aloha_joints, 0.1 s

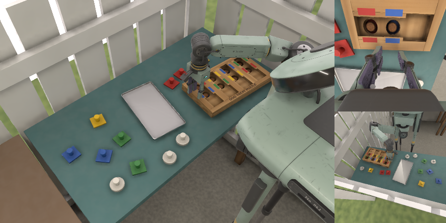R joints 74 107 -71 126 -66 95 -35, 582 -44 76, 1 -1 -100, -100 -1 -1, 37. Torso joints 569. Base. Camera -24 569 996, 50 -38 -78, -61 -80 0
[1.295, 1.870, -1.243, 2.196, -1.145, 1.651, -0.610, 0.31, 0.569, 0.000, 0.000, 0.000]

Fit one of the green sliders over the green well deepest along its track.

[1.152, 1.916, -1.254, 2.180, -1.115, 1.618, -0.500, 0.31, 0.569, 0.000, 0.000, 0.000]
